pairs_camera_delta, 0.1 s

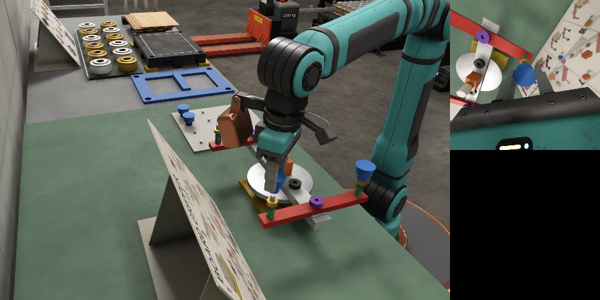R 95 56 745, -4 84 54, -45 47 -76, 37. Base. Camera 632, 4 -84 -54

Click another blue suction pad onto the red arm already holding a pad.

position x=+0 y=+2 z=+1 rotation rx=+0.0 ry=+0.2 rz=+0.1 grip=-7
